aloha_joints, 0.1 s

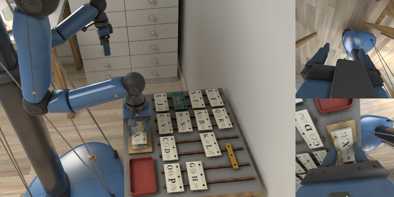R joints 13 -21 125 0 -104 -90, 293 -267 49, 0 0 -100, -97 23 0, 54. L joints 18 -21 133 0 -111 -18, 281 280 90, 0 0 -100, 0 -100 0, 94. Torso joints 720. Base. Camera 143 -1017 880, 19 73 -66, 95 -29 -5
[0.310, -0.375, 2.318, 0.000, -1.943, -0.310, 1.00, 0.235, -0.372, 2.185, -0.001, -1.815, -1.576, 0.57, 0.720, 0.000, 0.000, 0.000]

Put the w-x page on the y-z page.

[0.310, -0.375, 2.318, 0.000, -1.943, -0.310, 1.00, 0.233, -0.380, 2.139, -0.001, -1.762, -1.583, 0.70, 0.720, 0.000, 0.000, 0.000]
